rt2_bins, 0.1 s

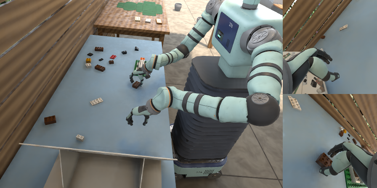R 492 -70 765, 0 0 -100, 83 -56 0, 46, tips 13 10 105, 17 68 105, 4 69 105. L 511 301 831, 0 0 -100, -99 17 0, 41, tips 12 -12 104, 18 -66 105, 3 -66 106. Base. Camera 590 831 1448, -11 -75 -65, -99 8 9

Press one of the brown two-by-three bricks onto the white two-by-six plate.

0 128 128 126 128 128 128 140 128 129 128 128 127 128 128 127 128 128 128 128 128 128 128 125 128 128 128 128 128 128 128 128 128 128 128 128
